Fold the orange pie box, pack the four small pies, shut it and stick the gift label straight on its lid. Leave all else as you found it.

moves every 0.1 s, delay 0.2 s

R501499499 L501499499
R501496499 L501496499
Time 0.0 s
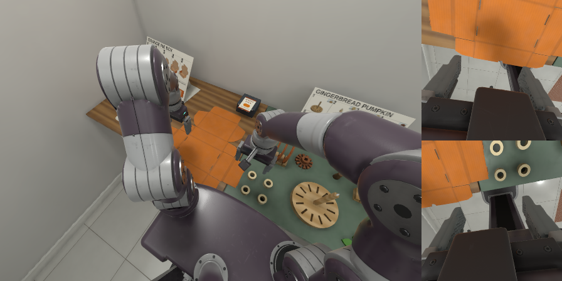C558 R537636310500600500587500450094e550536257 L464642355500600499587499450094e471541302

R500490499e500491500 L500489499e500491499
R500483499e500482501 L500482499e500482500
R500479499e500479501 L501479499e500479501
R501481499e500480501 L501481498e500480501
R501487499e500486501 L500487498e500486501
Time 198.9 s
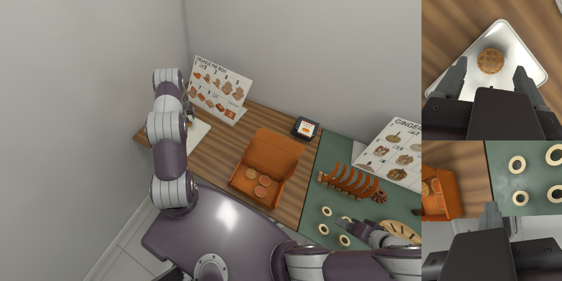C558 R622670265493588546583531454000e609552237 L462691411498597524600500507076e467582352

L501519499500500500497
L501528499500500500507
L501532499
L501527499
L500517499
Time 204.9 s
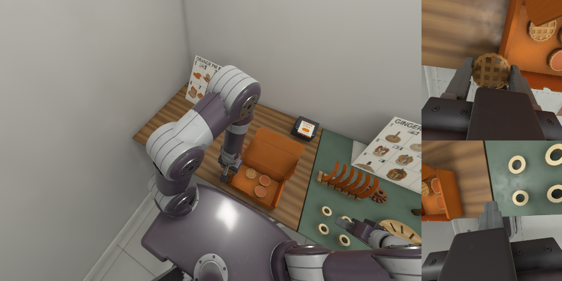C558 R622670266493588546583531454000e610552238 L524684321507599511586499449057e513558310

L533536498
L517533503
L505525502
L500521500
L499519499
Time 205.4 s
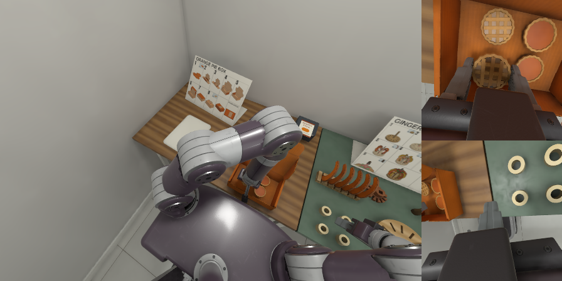C558 R621670266493588546583531454000e608552238 L544698314511597521586502450057e532572300

L499516499
L499512500
L499506500
hold
hold
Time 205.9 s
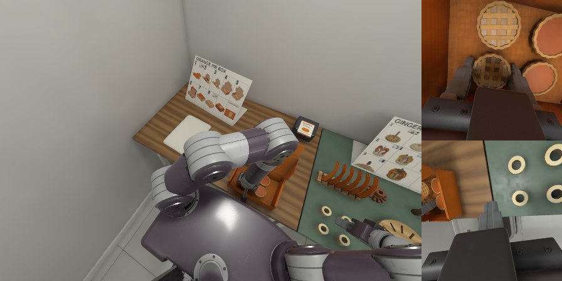C558 R622670266493588547583531454000e609552238 L544708314511597521586501449057e536583301

hold
hold
hold
L498499500
hold
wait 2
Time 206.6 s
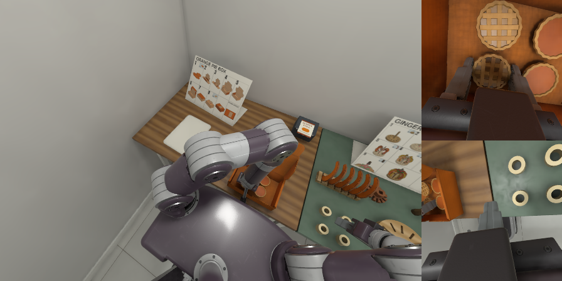C558 R622670266493588547583531454000e609552238 L544708314512597521586500449057e536583301

L499499500500500500512
hold
hold
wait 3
L499496500
L499490500
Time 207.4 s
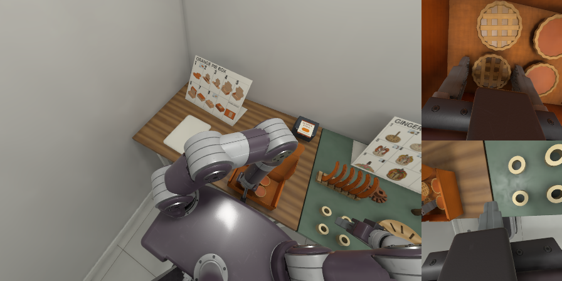C558 R622670266493588547583531454000e609552238 L544708314512597521586501449069e536583301

L499482500500500499500
L498476500
L493466497
L485454492
L483460491
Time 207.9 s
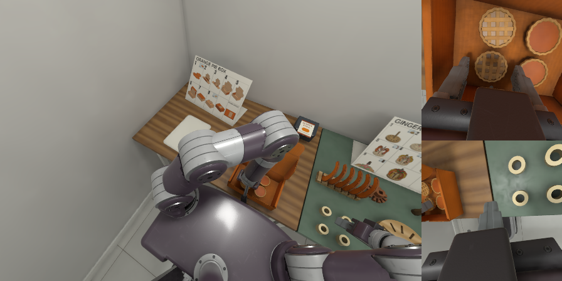C558 R622670266493588547583531454000e609552238 L544699314513597521586500449069e533576300

L490482495e487483495
Re499501500 Le490497496
L498500502500500501460
Re502500500 L480496512496500502460e477495513
L458491525491500503460
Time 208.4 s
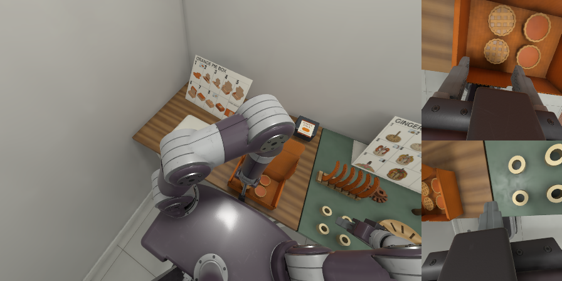C558 R622670266493588547583531454000e609552238 L539686311513597521586500449069e523561296

L448490535490500503463
L448491541492500505500
L455492547496500505500
L463494553499500504500
Re500500501 L468495556501499503500e490494553
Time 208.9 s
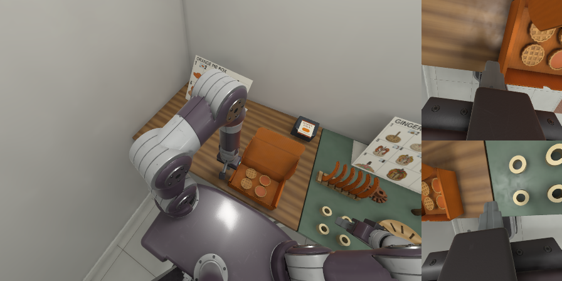C558 R622670266493588547583531454000e610552238 L518681328508600506586497449000e504557310

Re499500500 L469497555502499503500e488497547
L476500543508500500500e488501527
L486501527514500496500
L491499518517500494500
L495497516517500493500
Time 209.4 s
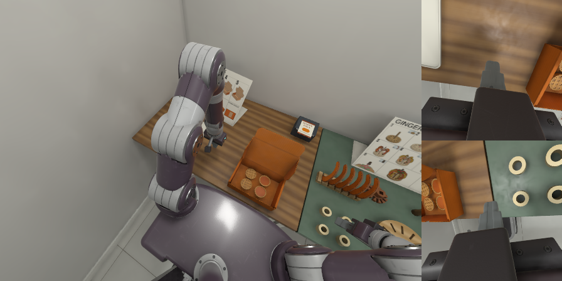C558 R622670265493588546583531454000e609552237 L504679355505599513586502449000e494554329

L497497517518499494500
L498498516517499495500
L497498513515500496500
L498497509512500496500
L499498505
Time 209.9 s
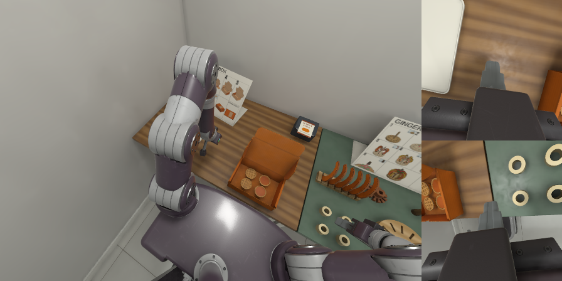C558 R622670265493588546583531454000e609552237 L502678364516589542587508451000e491557333

L499499501503500499500
L499499499501500500500
hold
hold
hold
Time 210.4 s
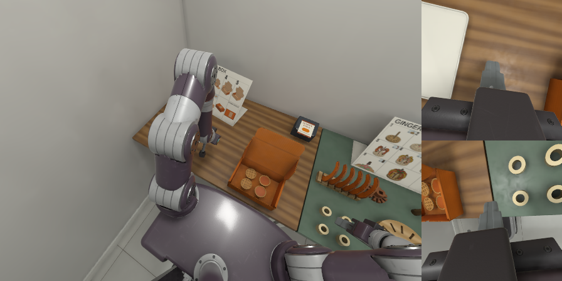C558 R622670266493588546583531454000e609552237 L502677366518585550587510452000e490559334

B494499500
B481496499
B467493499
B456491499
L498497495 B448489499
B445488499
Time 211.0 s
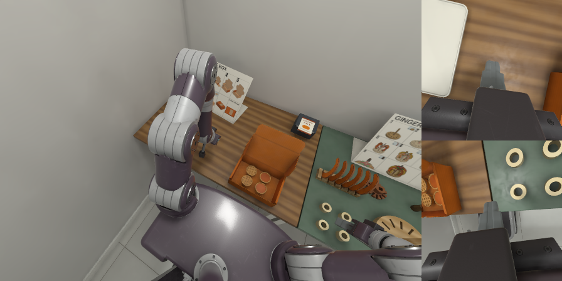C558 R621670264493589546583531454000e608552234 L502678364518585549587509452000e489559331

B448489498
B454491498
B465493499
B478495500
hold
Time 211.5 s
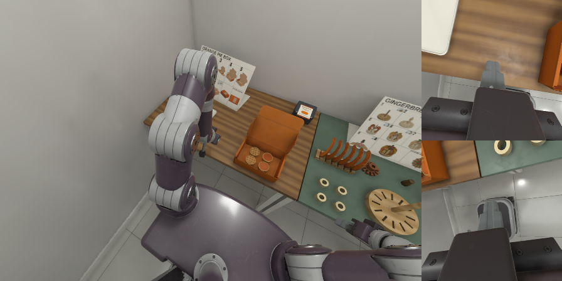C558 R622670266493588547583531454000e610552239 L502677367518585550587510452000e491559336

hold
hold
hold
hold
hold
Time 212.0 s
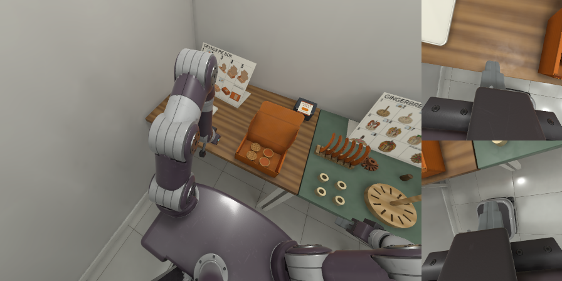C558 R622670265493588546583531454000e609552237 L502678366518585550587510452000e490559333

hold
hold
R498495513501500501500
R497490527502501501500
R496485540503501502500
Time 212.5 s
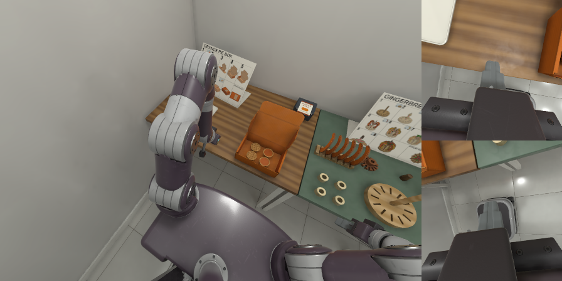C558 R622670266493588547583531454000e609552238 L502677366518585550587510452000e490559334

R494482549504501502500
R494480554504502502500
R495480555504502503500
R495480554505501503500
R495480554505501503500
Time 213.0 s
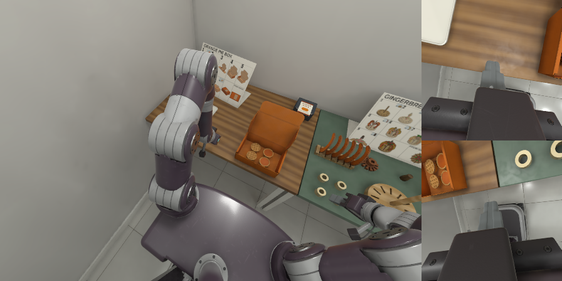C558 R620662289492585551581536454000e602548251 L502677366518585550587510452000e490559334

R495480554505502503500
R496481554505502502500
R498483555505501502500
R502485555504501502500
R507490556
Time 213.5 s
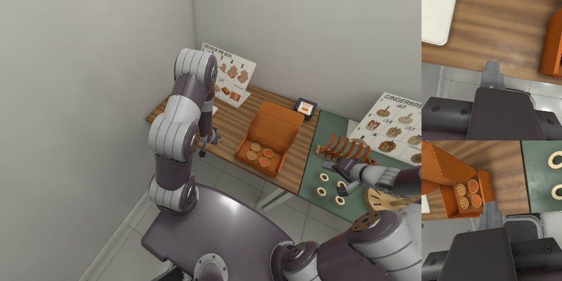C558 R618652320489581558578543454000e594548263 L502677366518585550587510452000e490559334

R512495555
R515497555501500500500
R515497555
R511498555 L503500501497500497500
R503498554 L507500504493501494500
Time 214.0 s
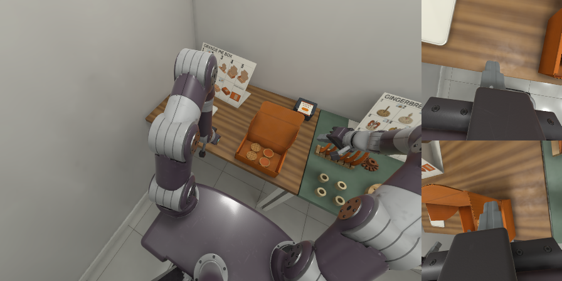C558 R623648350487579560576547455000e595556277 L502677366518585550587510452000e490559334

R483497544 L510501507490502491500
R462497534501501499500 L512501509488502489500
R450498528 L511500509486502488500
R449498521500500499500 L512500510486502488500
R457496500499499500500 L513501510486502488500
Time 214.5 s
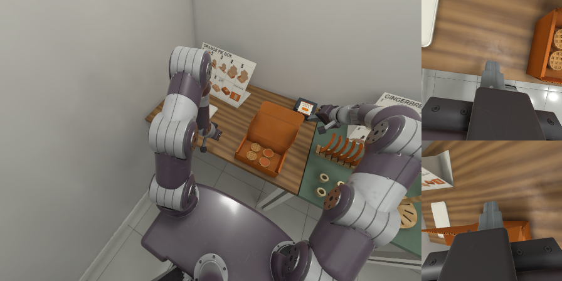C558 R617647377487578561576547455000e591568290 L507678369530588537586492450000e486559336

R466493478498499500500 L514500510486502488500
R469492467498499500500 L516499511486503489500
R469492465498499500500 L519499513486504491500
R469495466497498500500 L524499521486505493500
R468498468495497500500 L529500527485506495500
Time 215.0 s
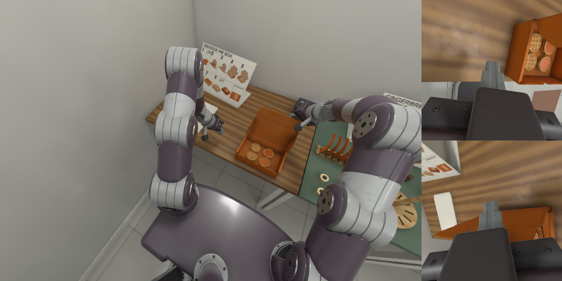C558 R594644374488580559577545455000e579558288 L515679376550586512579461453000e482564344

R465504470493497500500 L534501525485506497500
R464509472491497500500 L538501517487506497500
R469516469490496501500 L543502504490505498500
R475520466491497500500 L546504492493504499500
R479524465491497500500 L549504487495504499500
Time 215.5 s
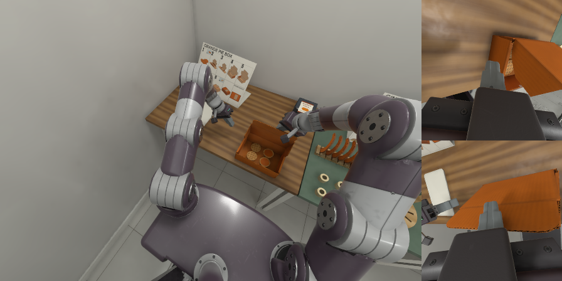C558 R576645358486585551579540454000e569548281 L532679388557581483570442459000e489581353

R480527466490497500500 L549504485495503499500
R482531468490497499500 L548505483496502499500
R483533471492497499500 L546507481497502498500
R485534475495498500500 L544508479
R487536478497499500500 L542508477
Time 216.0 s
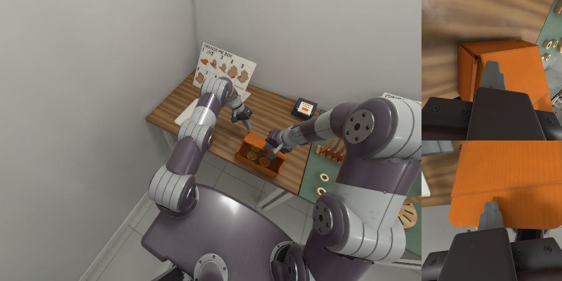C558 R563660342485593535582531452000e564549283 L557683383555578469568437461000e504592352

R489537479 L536507479
R491536481500500499500 L526505484
R493531485e496526503 L514502491e506504496
R494523489e498520502 Le502502499
R497513493e499512502
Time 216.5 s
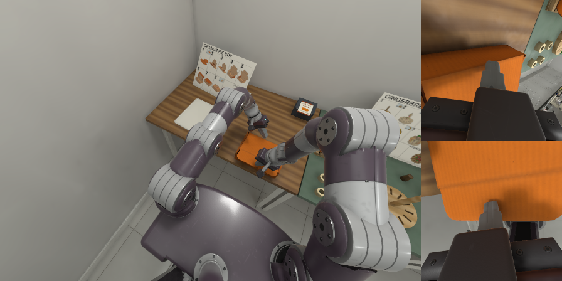C558 R556680330485595528583527452000e561561289 L577687373555577468567436461000e516598347

R499503497 L500499499
hold
hold
hold
hold
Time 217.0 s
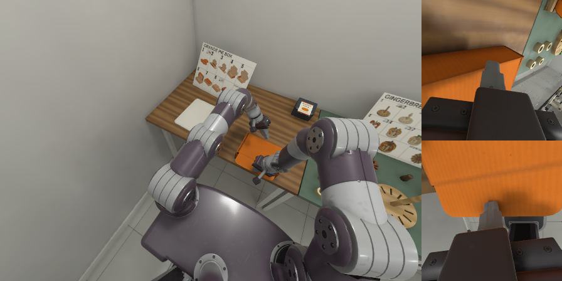C558 R555687327485595528583527452000e561567289 L578688372556577468566436462000e516598347

L500499498
R501499499
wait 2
L500499499
hold
L500500499
L501503498
L501505498
L500505498
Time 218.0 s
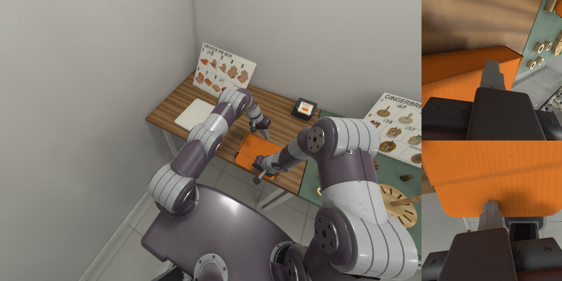C558 R555687327485595528583527452000e561566290 L578688372556577468566436462000e517599347

R500502498 L499506499
R499505495 L499506499
R499509493499499501500 L499504499
R499513491
R499516492499500501500
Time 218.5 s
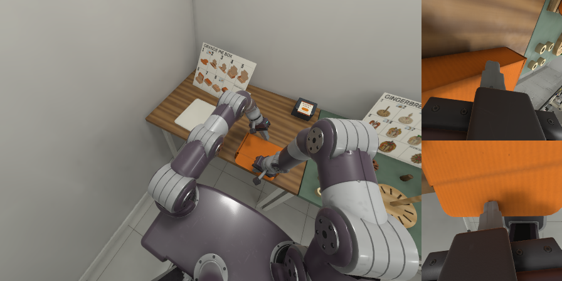C558 R555688327485595528583527452000e561567289 L579691372556576468566435462000e517601347

R499517494499500501500
R499520494
R499522494
R499522496
R499521498
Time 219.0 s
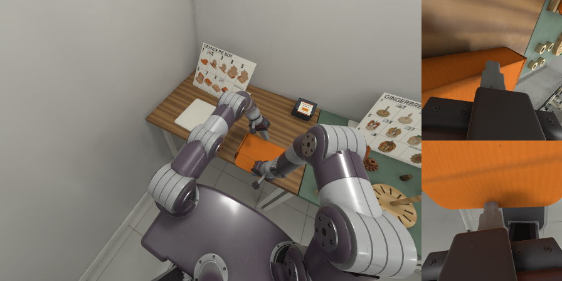C558 R555696325483595527583528452000e562575291 L579691372556576468566435462000e517602348

R499519499
R500512501
R501507501
hold
hold
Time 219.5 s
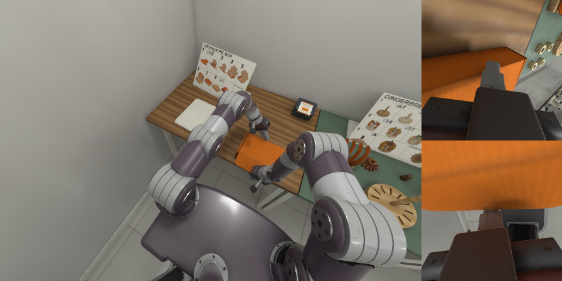C558 R555706324483595526583528452000e562584294 L579691373556576468566435462000e517602348

hold
hold
hold
R500495501
R500491501
R500486501 L500504498
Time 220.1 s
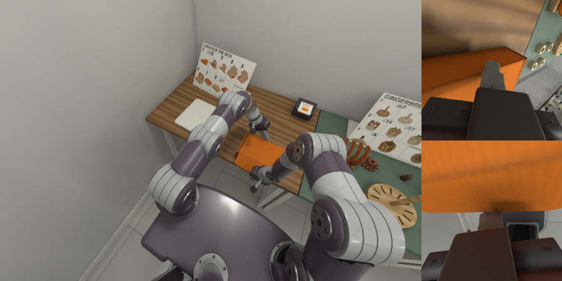C558 R555707324483595526583528452000e562585294 L579691373556576468566435462000e517602348

R500482502 L499504498500500501500
R501481503
R501481504
R502482506
R504483508
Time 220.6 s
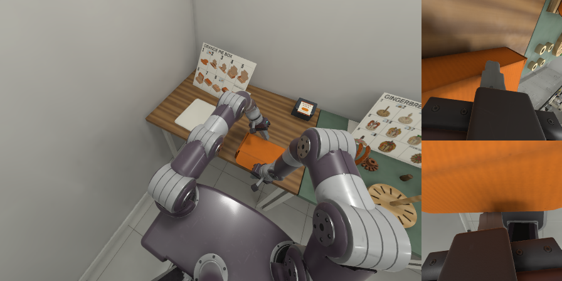C558 R555700324483595526583528452000e562578293 L579691373556576468566435462000e517602348

R505485510
R506487512
R507491515
R508495516
R509498517
